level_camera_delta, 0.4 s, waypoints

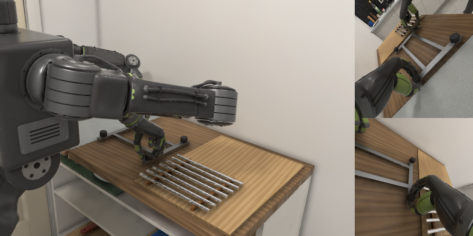R -69 491 927, 0 100 0, 88 0 48, 29, tips 13 24 124, 24 68 125, 7 69 125, -10 43 57, -22 41 51. L -130 493 1212, -1 100 0, -56 0 83, 28, tips 19 -27 124, 24 -70 126, 5 -69 125, -10 -42 57, -22 -41 52. Base. Camera 524, 1 37 93, 100 -4 0

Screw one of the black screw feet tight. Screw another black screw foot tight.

R500499500500435500504t501498501i499504500m500502500r499500507l501498506 L500499498500435500505t496504500i499498500m501498500r500500507l500502506 B500500500
